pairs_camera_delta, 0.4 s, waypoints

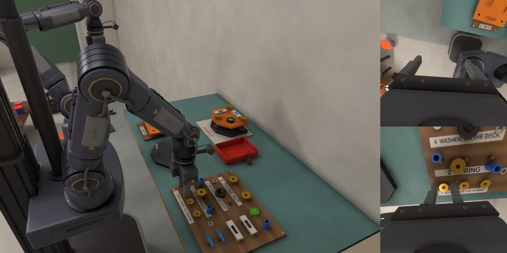R -21 208 862, -3 84 54, 40 50 -77, 34. L -405 -296 1164, -2 84 54, 49 48 -73, 110. Base. Camera 663, 2 -84 -54

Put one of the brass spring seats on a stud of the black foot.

R: position x=-1 y=+0 z=+0 rotation rx=+0.2 ry=+0.2 rz=-0.2 grip=-16 | L: position x=-1 y=-1 z=+0 | base forward=+0 left=+0 turn_left=+0.0
